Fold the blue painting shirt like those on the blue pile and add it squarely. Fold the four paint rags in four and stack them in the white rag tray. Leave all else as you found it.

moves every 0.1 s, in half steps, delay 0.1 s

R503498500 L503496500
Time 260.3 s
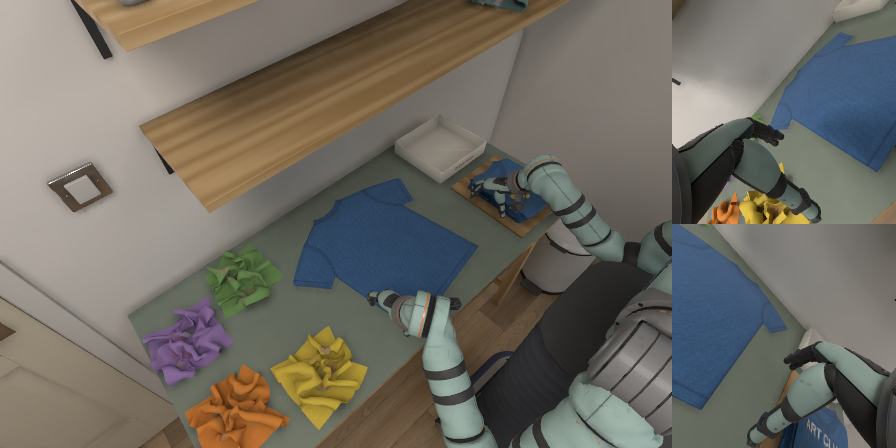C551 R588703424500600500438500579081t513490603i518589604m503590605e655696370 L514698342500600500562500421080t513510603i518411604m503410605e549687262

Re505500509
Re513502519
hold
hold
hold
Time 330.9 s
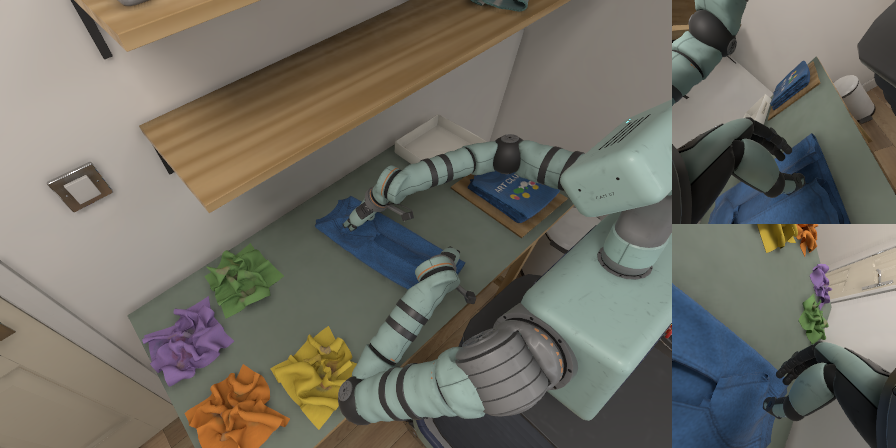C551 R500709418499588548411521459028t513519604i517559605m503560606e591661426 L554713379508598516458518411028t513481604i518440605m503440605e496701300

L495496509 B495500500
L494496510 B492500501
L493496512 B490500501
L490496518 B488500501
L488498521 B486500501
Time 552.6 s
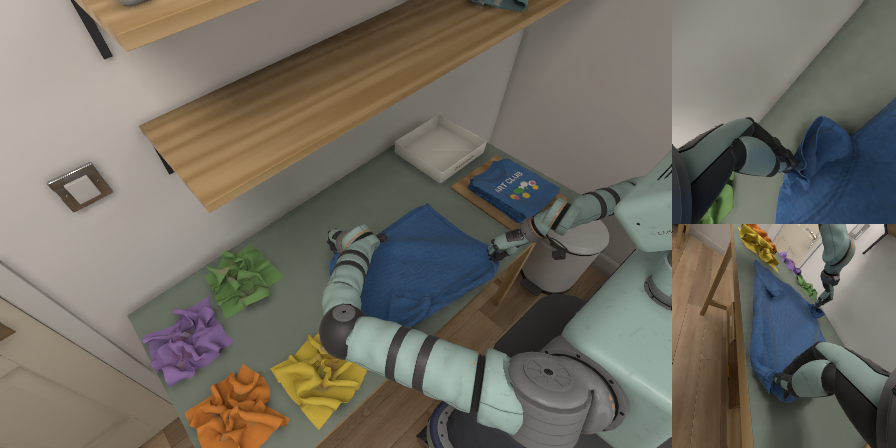C551 R594728395497600500401497512000t518549600i513552604m503537600e689681412 L483726409493599508561510422000t511458603i517463604m503458606e492657318

L474502531
L479500525
L486498517
L494498508
hold
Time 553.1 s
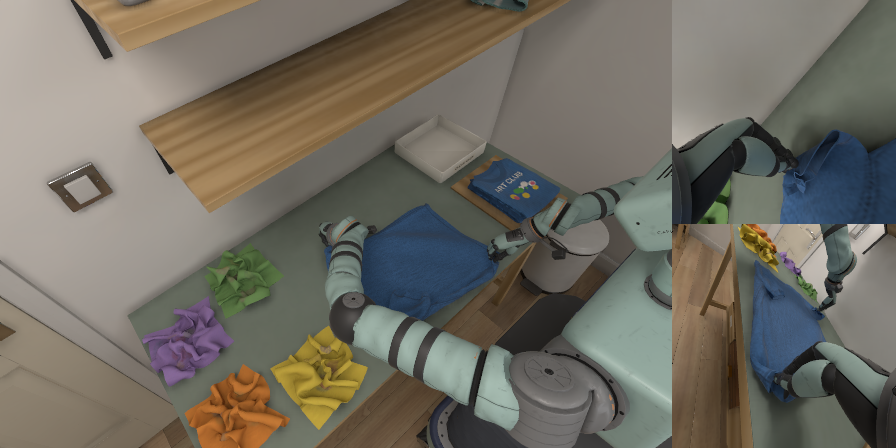C551 R594728395497600500401497512000t518549600i513552604m503537600e689681412 L478727415493599508561510422000t511458603i517463604m503458606e495659323

hold
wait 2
L498496499m502513492
L497494500t505482489i499509495m501506495
Lt503505499i501490502m501492499
L500494500t502520502i501480502m501484500
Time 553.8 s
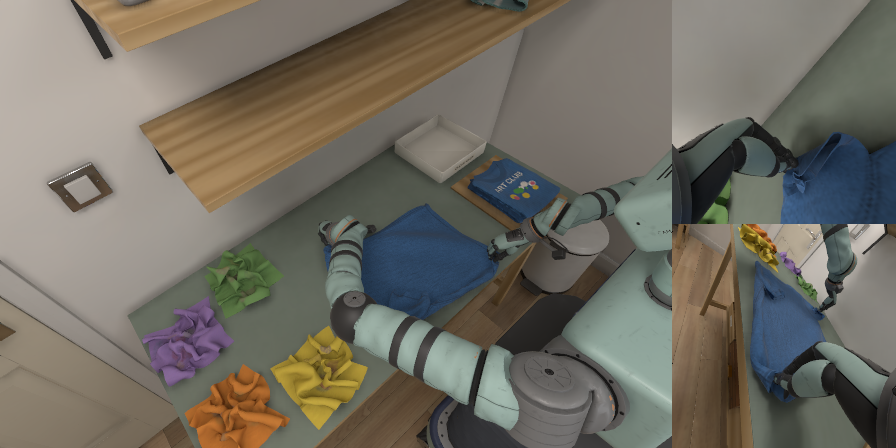C551 R594728395497600500401497512000t518549600i513552604m503537600e689681412 L477727416493599508561510422000t510458602i517461604m502456605e495659324

L500494500t503524503i501481502m501486500
Lt503523502i501485501m501487500
L500496497t501511500i500492500m500494500
Lt500504500
Li499497500
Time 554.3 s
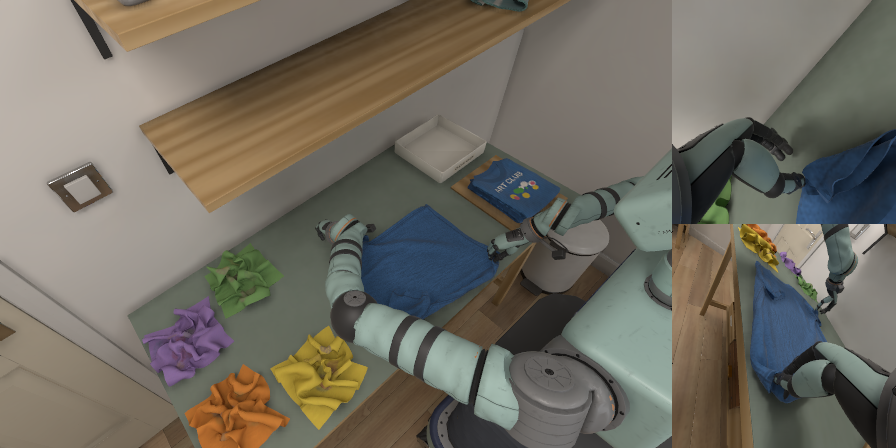C551 R594728395497600500401497512000t518549600i513552604m504537600e689681412 L477727416493599508561510422030t513482604i518441606m503439605e496659324

hold
L501486498
L500472500503500500500e497482503
L500460500504500501500
L500454497503500503500
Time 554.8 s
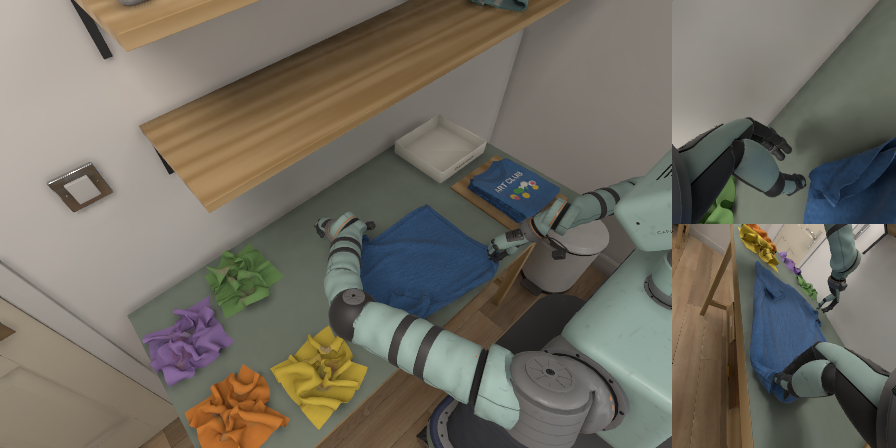C551 R594728396497600500401497512000t518549600i513552604m504537600e689680412 L477722416493599510561512422031t513483605i518439606m503439605e494655323

L502454494502504501500
L506458490500510500500
L511462478498516499500
L520466464498518499500
L526472454498518499500
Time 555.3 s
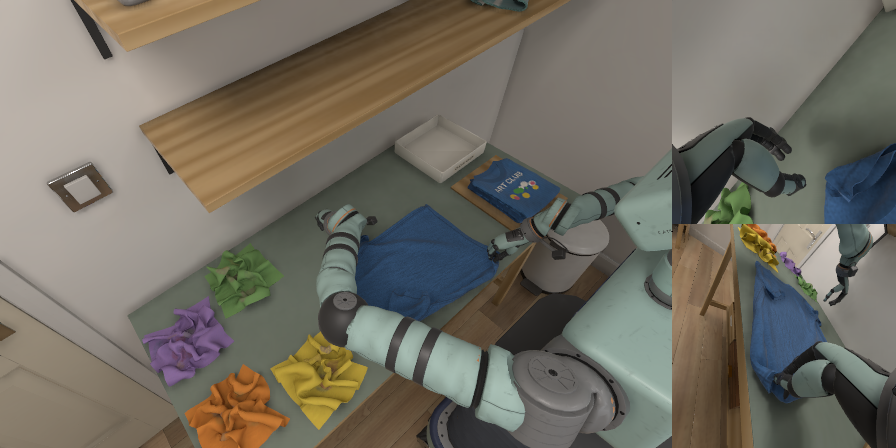C551 R594728396497600500401497512000t518549600i513552604m504537600e689680412 L479711412493599510553512416031t513483605i518439606m503439605e490649316

L528478451497516497500
L525486458497512497500
L519492469498508499500
L511496481498504499500
L505498491498502499500
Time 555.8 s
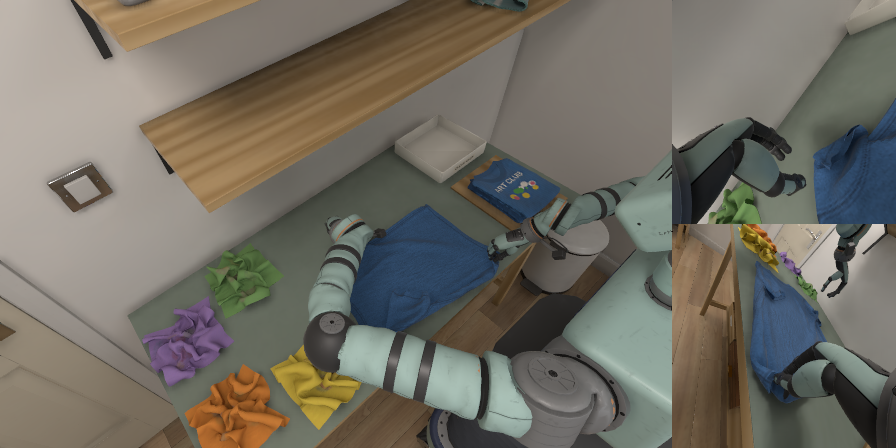C551 R594728395497600500401497512000t518549600i513552604m504537600e689680412 L485708403495599510544511411031t513483605i518439606m503439605e486645307

hold
hold
L509494489500502500500
L520494480498504499500e496488492
L529494469498508499500
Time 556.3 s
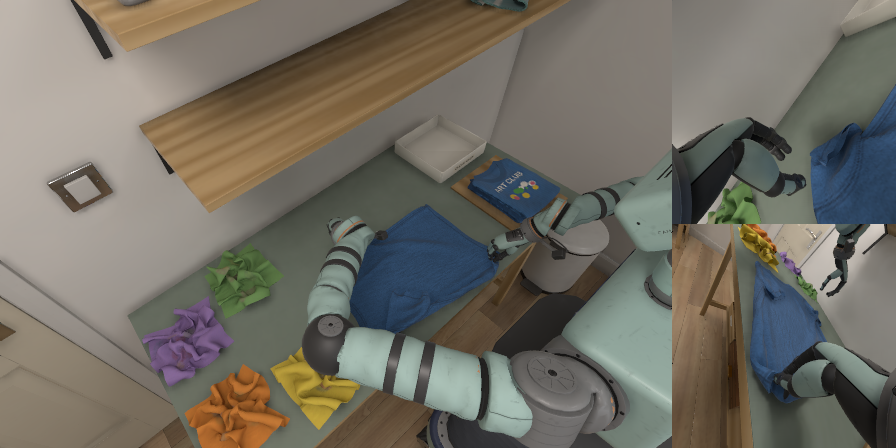C551 R593728395497600500401497512000t518549600i513552604m504537600e689681412 L487708401496600509543510410031t513483605i518439606m503439605e485644306

L538492461497512500500
L543492455496512499500
L545494449495512496500
L548496446494514498500
L548498446496514499500
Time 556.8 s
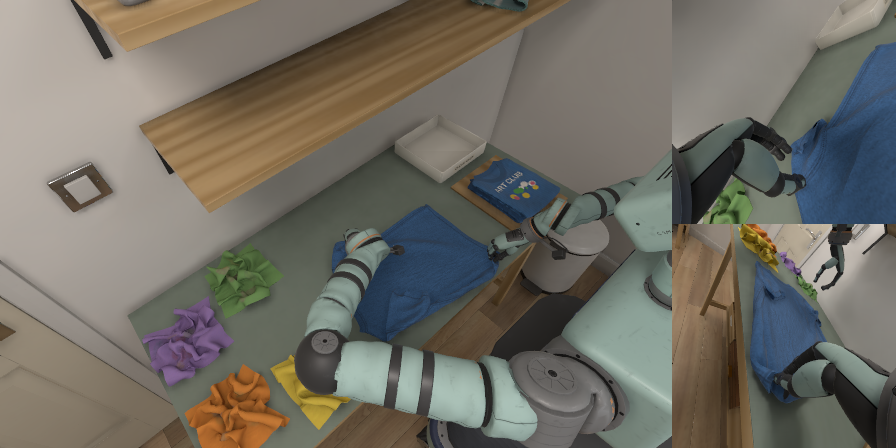C551 R594728395497600500401497512000t518549600i513552604m504537600e689681412 L499707388498600506532506405031t513483605i518439606m503439605e483641297

L547500448496514499500
L545504446494512498500
L544510448494512498500
L544514448494512498500e498500480
L541516451496510499500e499500483
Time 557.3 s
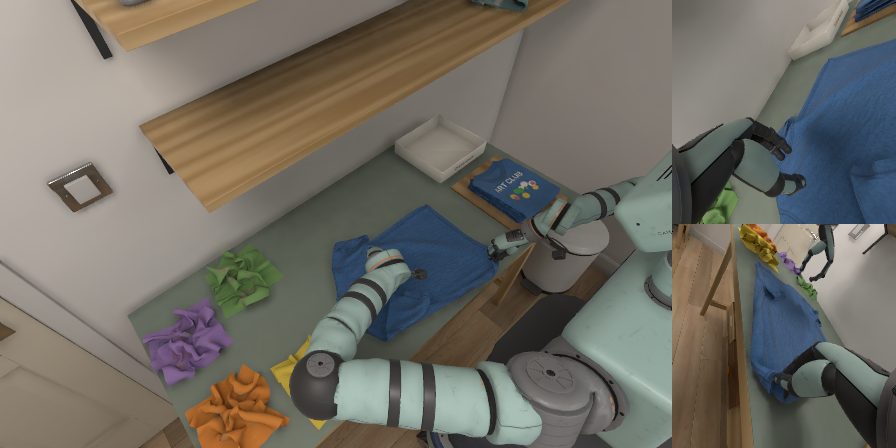C551 R593728395497600500401497512000t518549600i513552604m504537600e689681412 L511710374499600502520502402031t513483605i518439606m503439605e482641289

L536516457497510497500
L528514466497508497500
L521510475497506500500
L510504488
hold
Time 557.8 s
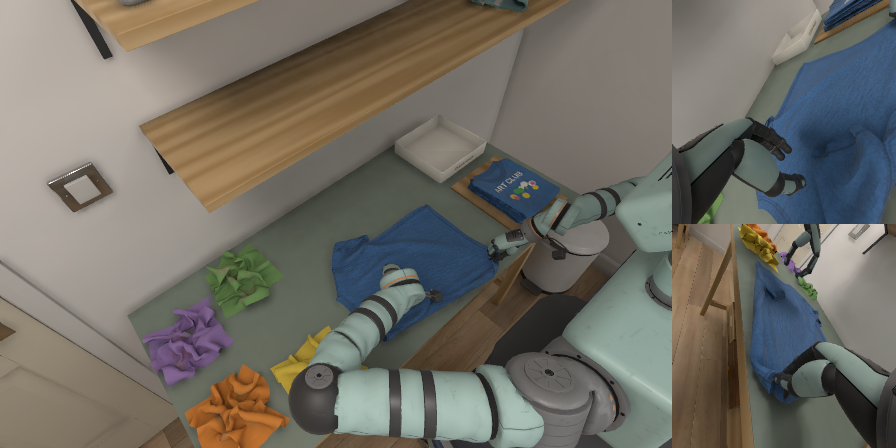C551 R593728395497600500401497512000t518549600i513552604m504537600e689680412 L518713367500600500514500401031t513483605i518439606m503439605e482642286

hold
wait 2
L503498500500502500500t500496500i500502500m500501500
L507498501500506500500t500491498i500505499m500503499
L509502502500512500500t500496499i500502499m500501499
L510506503500514500500t500501500m500501500
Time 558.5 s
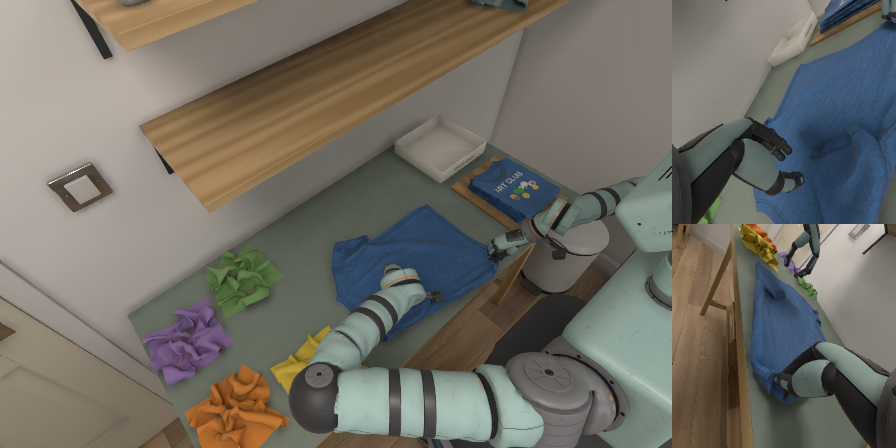C551 R593728395497600500401497512000t518549600i513552604m504537600e689680412 L519714367500600500509500400022t513477604i517443605m503441605e482642287

L510510503500516500500i500499501
L510516503501518498500i500499501
L510520503501518498500
L509524502500518500500
L504528501500518500500
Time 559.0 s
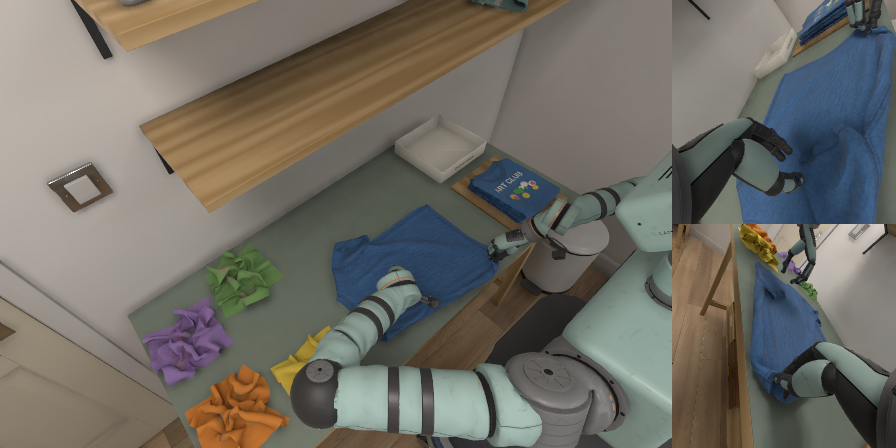C551 R593728395497600500401497512000t518549600i513552604m504537600e689680412 L522719369500600500492500400026t513480604i518441606m503441605e482645289

L503530500500518500500
L503532500500512500500
L503532500500506500500
L501528498
L501522496
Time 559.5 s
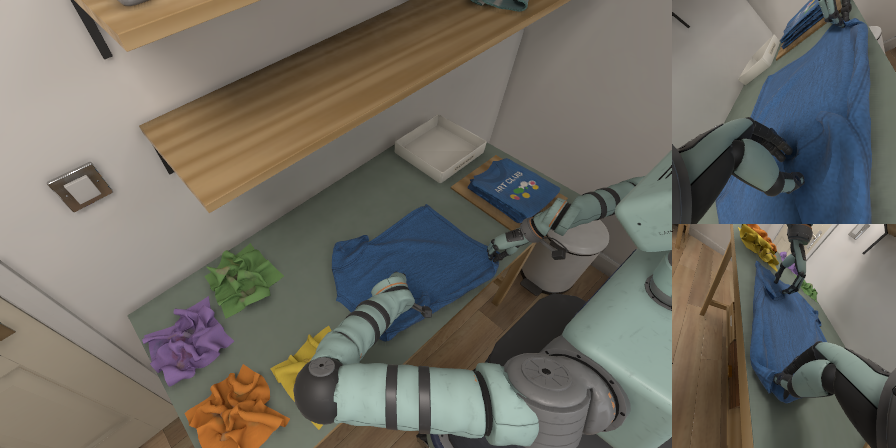C551 R593728395497600500401497512000t518549600i513552604m504537600e689680412 L522729369500600499483499401026t513480604i518441606m503441605e483650291

L501510498
hold
hold
Lt500497500i500504500m500502500
Lt500495500i500506500m500504500
Li500506500m500504500
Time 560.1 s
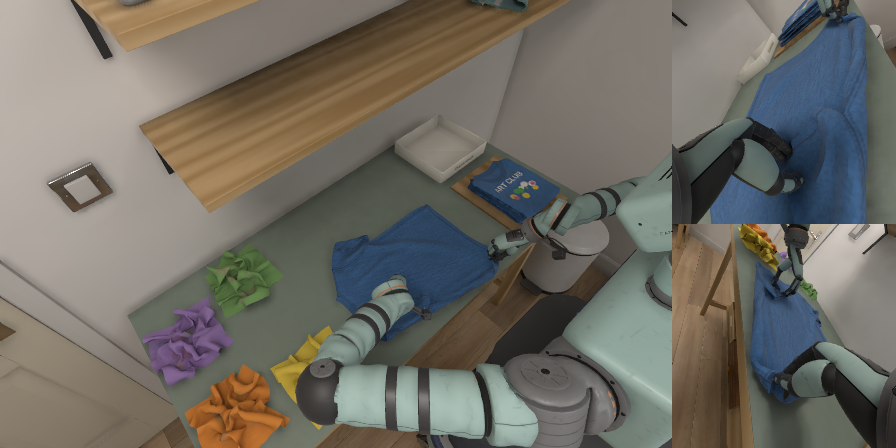C551 R594728395497600500401497512000t518549600i513552604m504537600e689680412 L522730369500600500483500402023t513479605i517443606m503443605e483652291

Lt500495500i500507500m500504501
Lt500495500i500507499m500504500
Lt500495500i500508499m500505500
Lt500494500i500508500m500506500
Lt500494500i500506500m500505500
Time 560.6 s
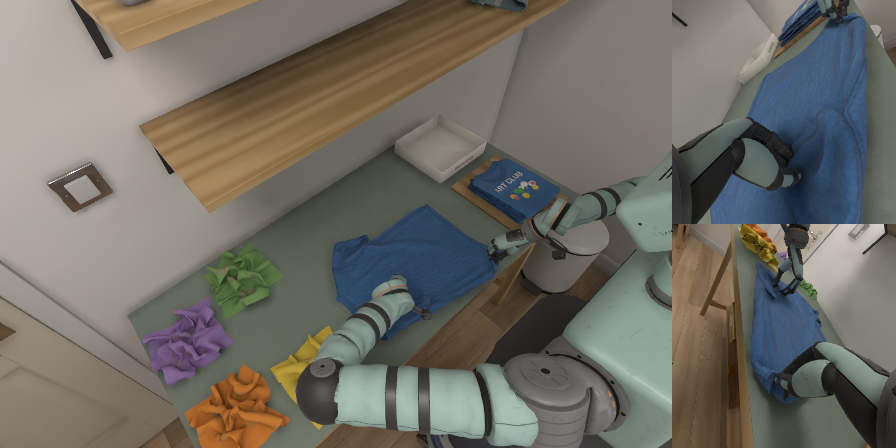C551 R594728395497600500401497512000t518549600i513552604m504537600e689680412 L522730369500600500483500402011t512474605i518451606m503450605e483652291

Lt500493500i500508499m500505500
Lt500492499i500509497m500506499
Lt500491499m500506500
Lt501495499i500506498m500506499
Lm500506500
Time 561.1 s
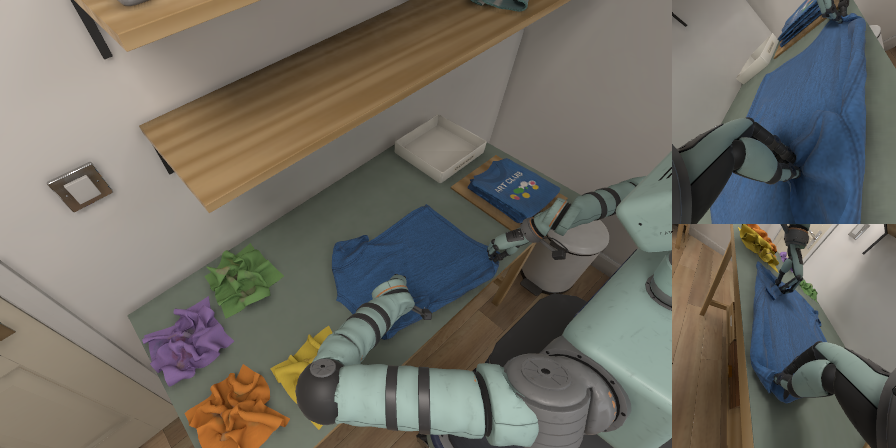C551 R594728395497600500401497512000t518549600i513552604m504537600e689680412 L522730369500600500483500402001t512470606i518458605m503455606e483651291

Lt501487496m501504498
Lt503473489i498513494m501507496
Lt505461480i497521489m501511493
Lt506460477i497523487m501511493
hold
Lt506461477i497524486m501512493
Lm502510494
